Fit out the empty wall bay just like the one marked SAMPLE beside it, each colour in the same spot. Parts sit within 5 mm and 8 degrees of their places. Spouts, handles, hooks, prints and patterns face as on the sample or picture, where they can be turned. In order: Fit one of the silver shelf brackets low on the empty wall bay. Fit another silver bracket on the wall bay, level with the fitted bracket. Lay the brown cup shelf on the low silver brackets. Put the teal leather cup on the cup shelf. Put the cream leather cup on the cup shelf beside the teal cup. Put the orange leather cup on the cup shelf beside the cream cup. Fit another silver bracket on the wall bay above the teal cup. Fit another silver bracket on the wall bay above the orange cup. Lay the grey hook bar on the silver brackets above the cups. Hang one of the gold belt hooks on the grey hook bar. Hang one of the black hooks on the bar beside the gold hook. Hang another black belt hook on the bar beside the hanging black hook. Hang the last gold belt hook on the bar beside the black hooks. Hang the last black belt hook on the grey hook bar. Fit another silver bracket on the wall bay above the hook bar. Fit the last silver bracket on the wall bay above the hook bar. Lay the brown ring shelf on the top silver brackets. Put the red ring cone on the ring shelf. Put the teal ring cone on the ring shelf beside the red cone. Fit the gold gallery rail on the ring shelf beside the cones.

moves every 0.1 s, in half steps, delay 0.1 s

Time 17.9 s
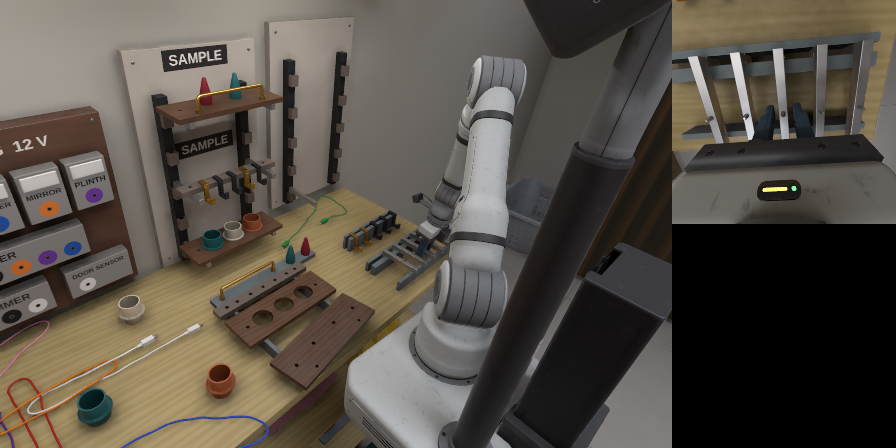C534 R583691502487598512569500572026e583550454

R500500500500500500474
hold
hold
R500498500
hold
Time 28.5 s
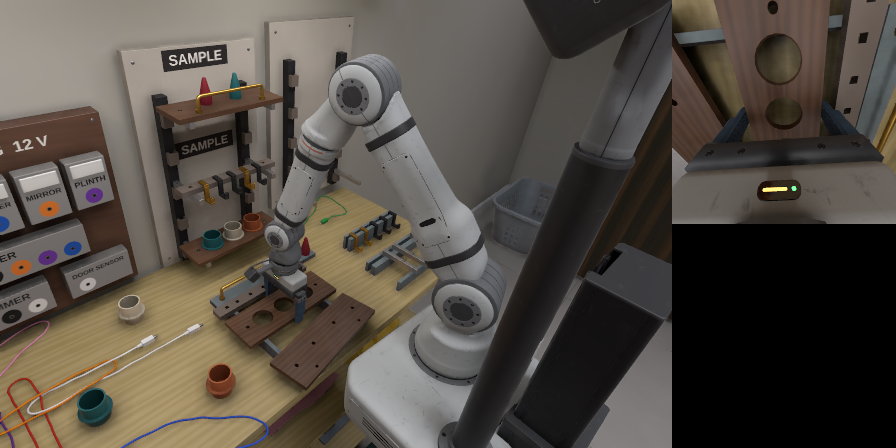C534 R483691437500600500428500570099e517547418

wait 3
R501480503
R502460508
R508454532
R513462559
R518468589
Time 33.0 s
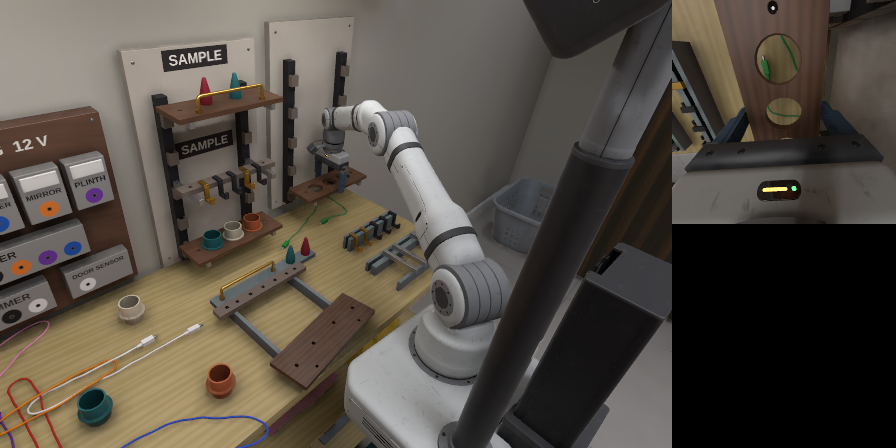C534 R510670561499600501428498569099e541587476

hold
hold
R500500500500500500510
R500500500500500500507
hold
hold
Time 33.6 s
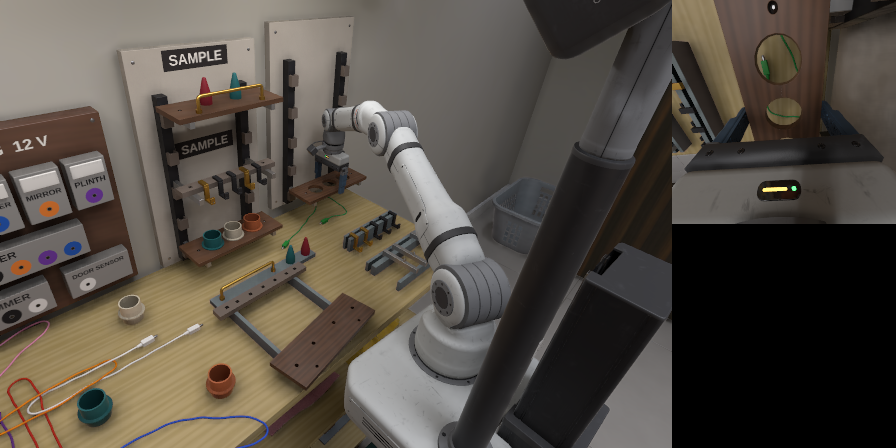C534 R510670561499600502428498569106e541587476

hold
hold
R501480498
R501462494
R499458472500502500500
R497474446500504500460
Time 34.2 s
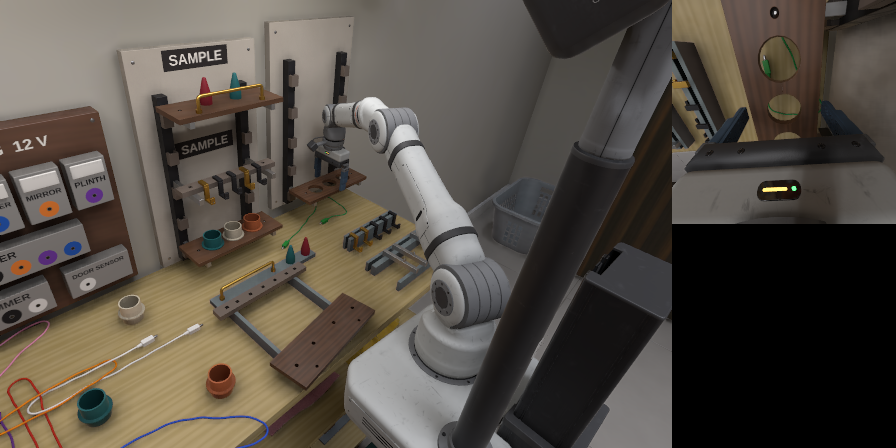C534 R510664559499600502428498570106e541582474

R494488418500506500500
R494494397500506500500
R494498385498508499500
R493498383498508499500
R491500382498508499500
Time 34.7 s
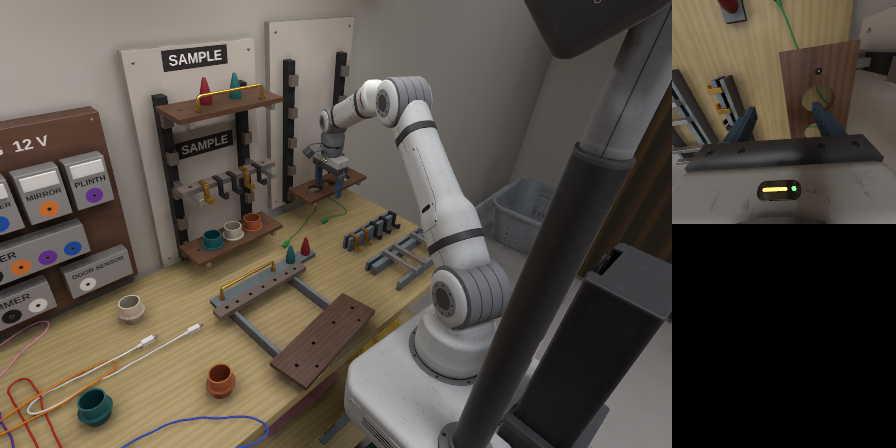C534 R508663534499600502433498574071e542560458

R488500382500506500500
R482502386498506499500
R474502388498508499500
R463504392497508501500
R453504393497508501500
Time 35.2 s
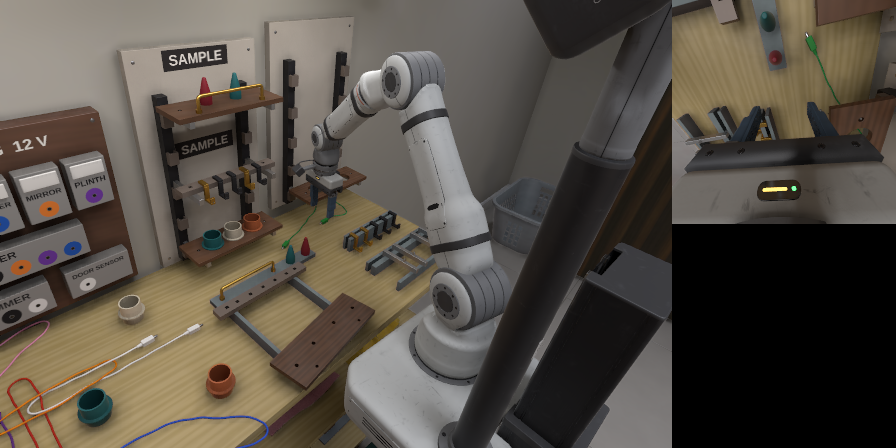C534 R502664505499600502438498578066e540547442

R443506399498508499500
R436506404500508500500
R432506407500508500500
R430506410497508501500
R427506411497506501500
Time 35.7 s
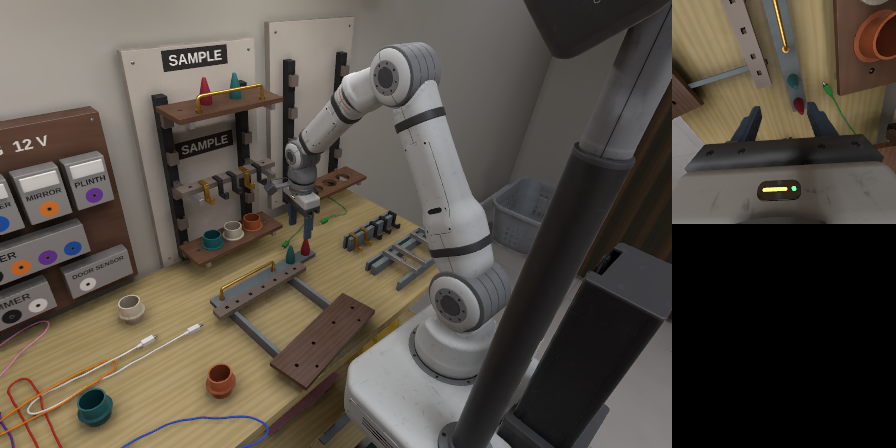C534 R486665481499600502443498582066e533544430

R427506413500506500500
R426506410500508500500
R426508410499508502500
R427508411497508501500
R427508411498506499500
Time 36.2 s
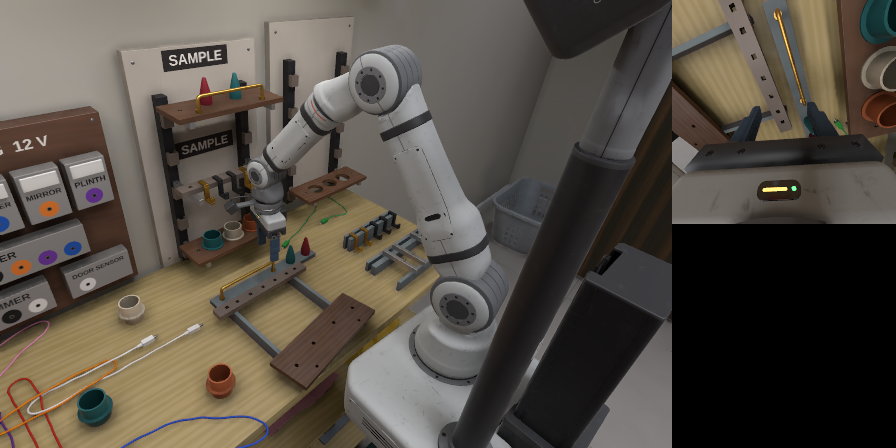C534 R467667458499600501449499586066e524544421

R427506411500506500500
R425506412499508502500
R427506411499508502500
R427508411497508501500
R427508411500506500500
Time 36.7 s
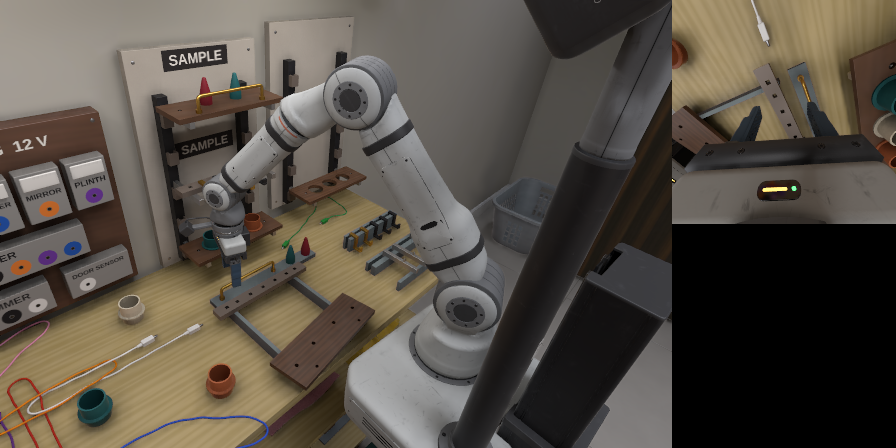C534 R448669435500600501455499589066e513548411

R427508413500508500500
R427506411499508502500
R428506409497508501500
R429508408497506501500
R431510408500506500500
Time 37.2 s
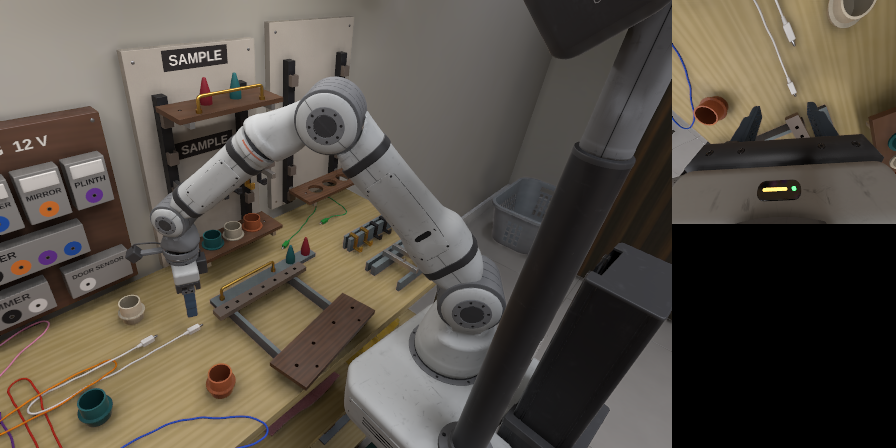C534 R430671412500600501461499592066e502555400

R435510406500508500500
R437510405499508502500
R439512402499508502500
R439512402499506502500
R442512401498506499500
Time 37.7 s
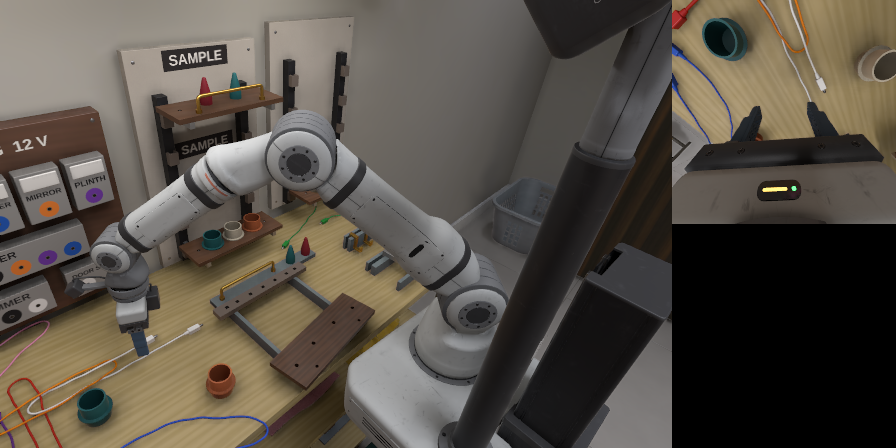C534 R413674388500600501467499594066e492566388

R446512403498508499500
R453514411499508502500
R458514425499506502500
R471520448
R484528471
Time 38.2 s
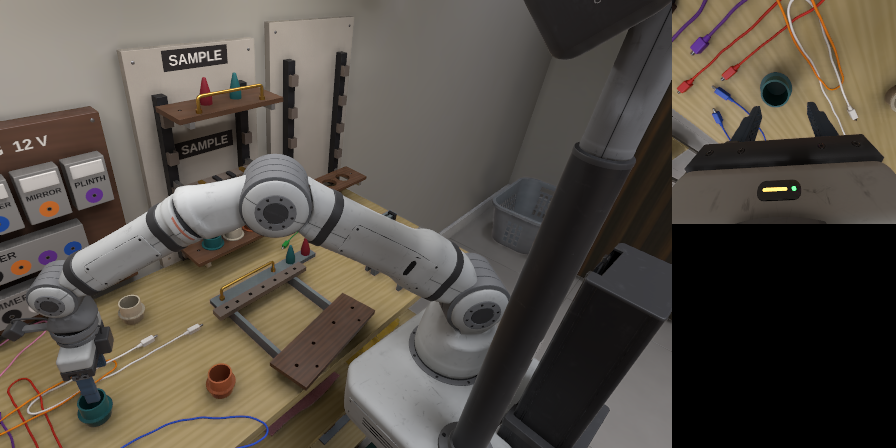C534 R402677367500600500472500596066e485578378

R493522487
hold
hold
hold
hold
R500518500
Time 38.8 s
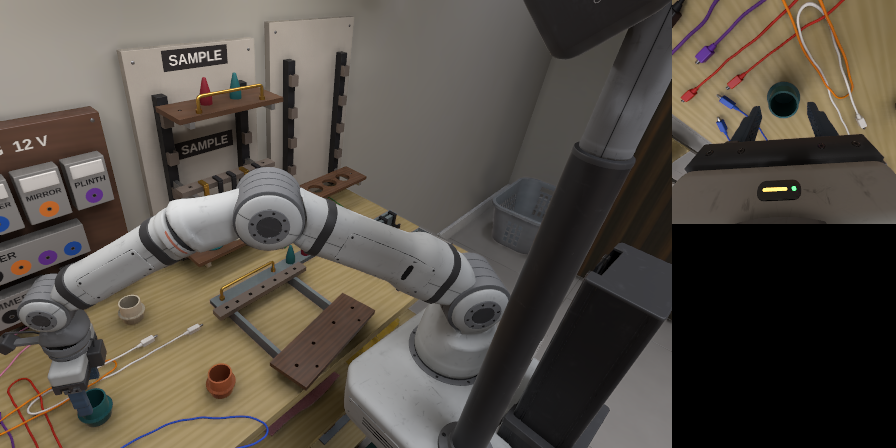C534 R401680366500600500472500596066e484580377

R500534500
R500546500
R498540499
R500524500
hold
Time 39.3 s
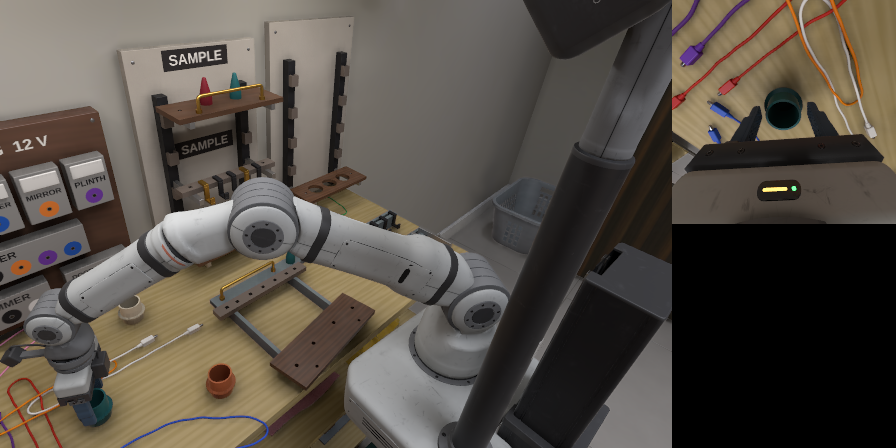C534 R401689366500600500472500596066e481585377

R500500500
R500500500500502500476
hold
R500500500500500500500
hold
hold
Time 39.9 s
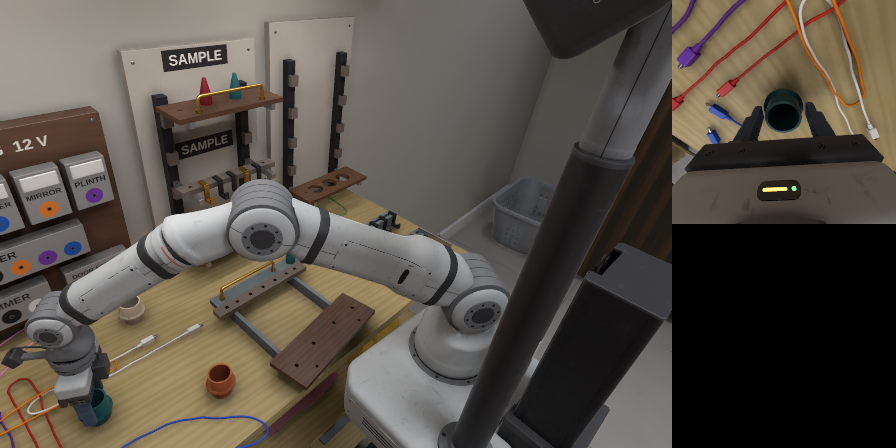C534 R401689366500600500472500596052e481585377

hold
hold
hold
R502478501500500500496
R505460507
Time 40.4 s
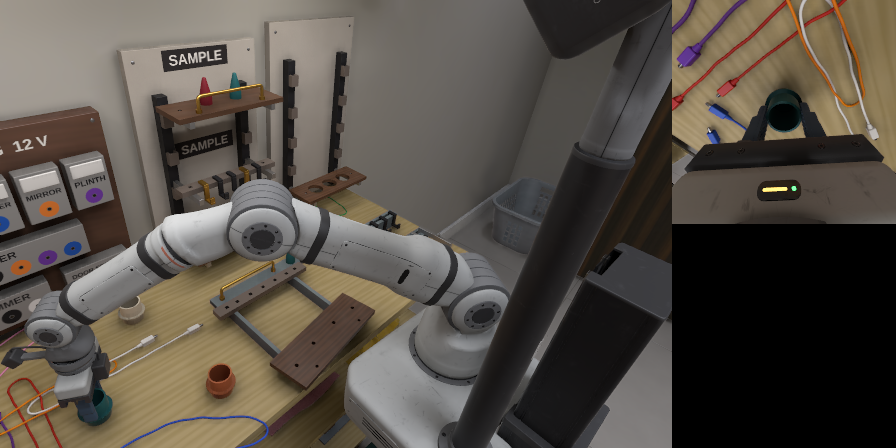C534 R401688366500600500472500596045e482585377

R518456530
R531468557500502500500
R542474582500504500500
R551476595500504500500
R557476601500504500500
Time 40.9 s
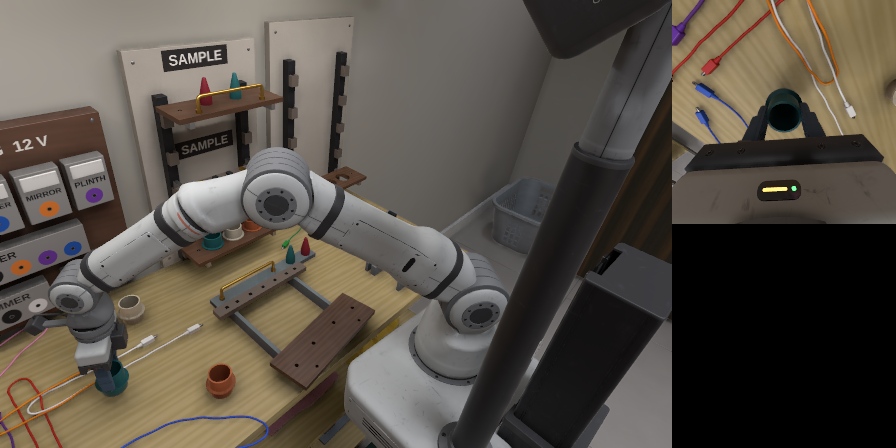C534 R409680381499600500474500597044e488572385

R559476602501504498500
R561476601503504499500
R562476599502504501500
R566478597500506500500
R569480596
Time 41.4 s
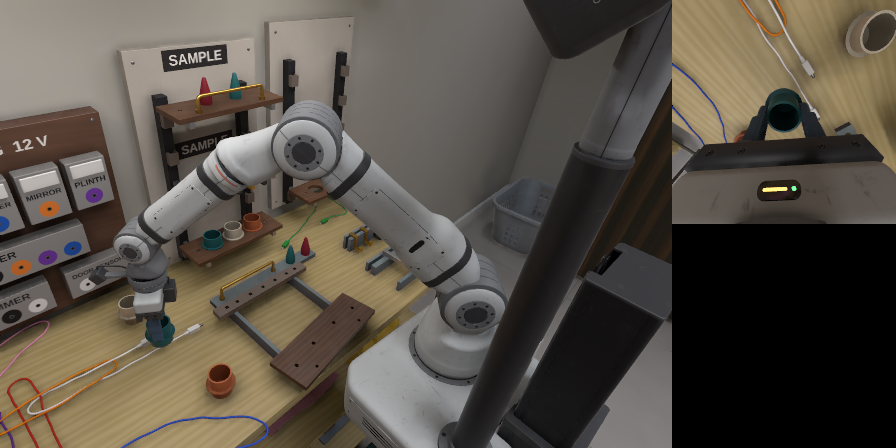C534 R425674406499600500478500598044e498559398

R570480594501504498500
R572480591503504499500
R574480590502504501500
R574482590500504500500
R575482593501504498500
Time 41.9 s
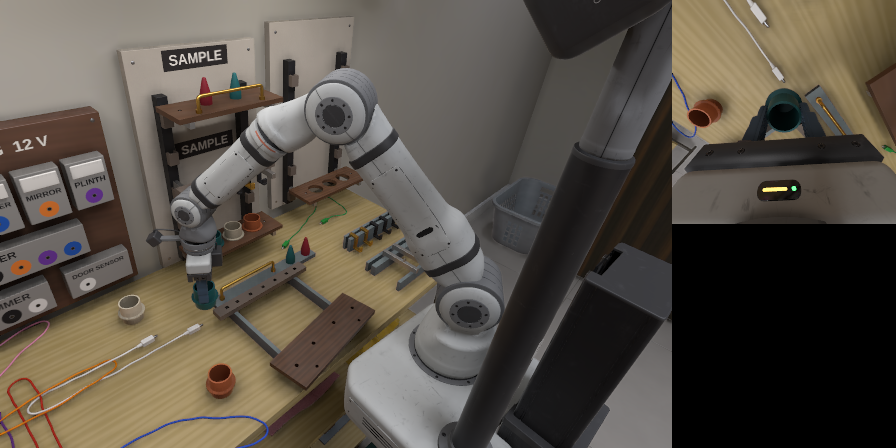C534 R443669430499600500481500598044e511549409

R573482592501504498500
R574482590500504500500
R574482590500504500500
R574482590503504499500
R573480592503504499500
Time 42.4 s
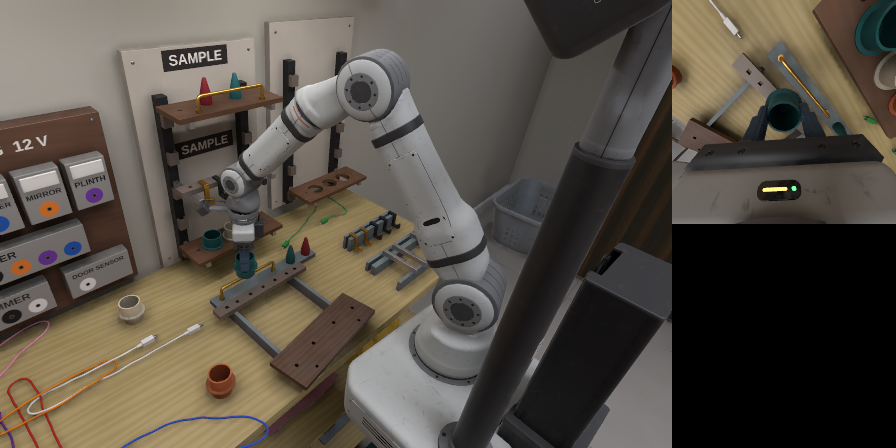C534 R462665453499600500485499599044e522544418

R574482590501504498500
R573482592500504500500
R573482592500504500500
R573482592500504500500
R571482592503504499500
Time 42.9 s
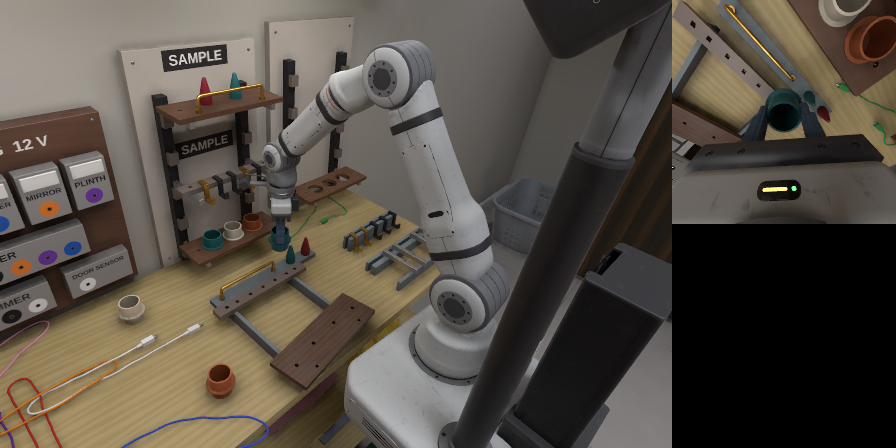C534 R481660477498600500488500599044e533542427

R566484597503506499500
R557484601
R549486608500504500500
R537488613500504500500
R527488614501504498500
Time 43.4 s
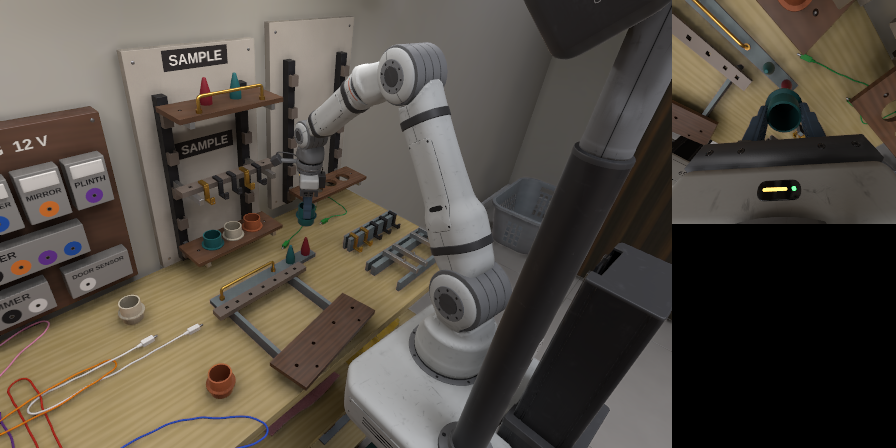C534 R495656503498600501492499600044e539546439

R517488616503504499500
R510490617502504501500
R506492619502506501500
R505494618
R502494610502504501500
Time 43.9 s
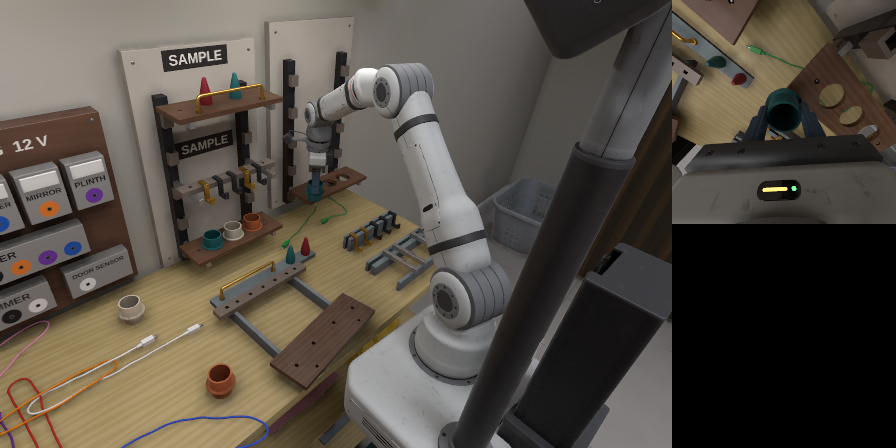C534 R498654533499600501496499600044e538560456

R501496596502504501500
R502506569
R501516544
R500514521
hold
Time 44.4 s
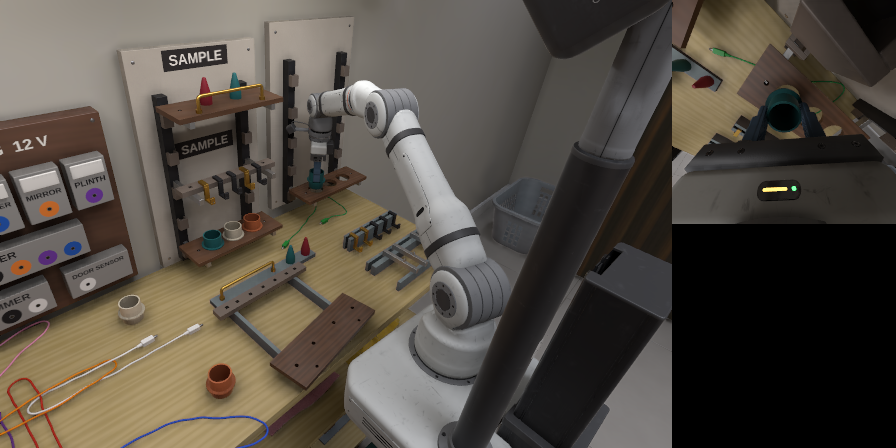C534 R498656549498600501498499600044e537573466

hold
hold
hold
R500506500
R500512500
R500516500
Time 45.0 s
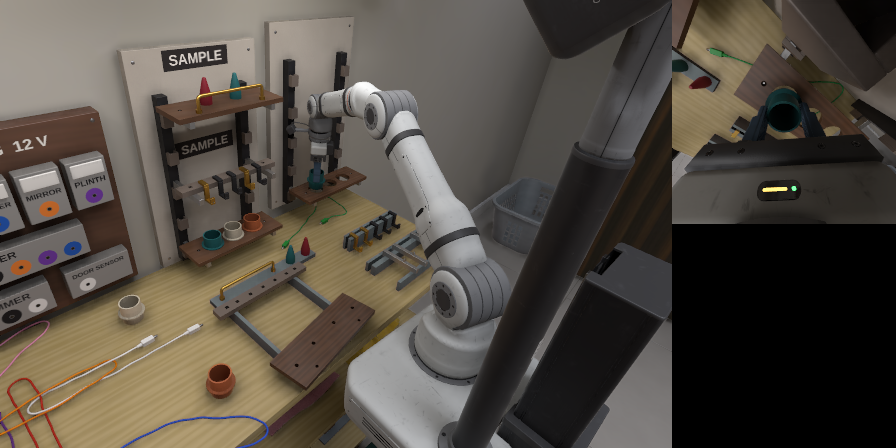C534 R498656549498600502498498600044e537573467

R500518500
R500520500
R500522500
R500524500
R500522500
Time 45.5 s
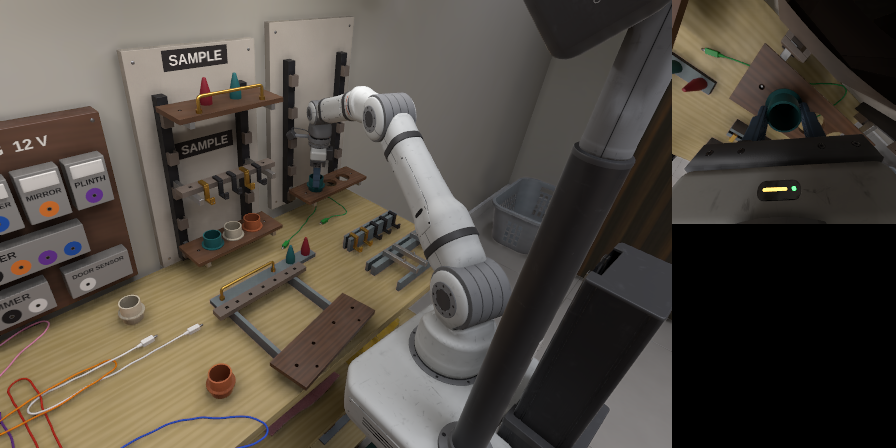C534 R498662549498600502498498600044e536575468

hold
R500504500
hold
hold
R501500498500500500510
R501500498500500500507
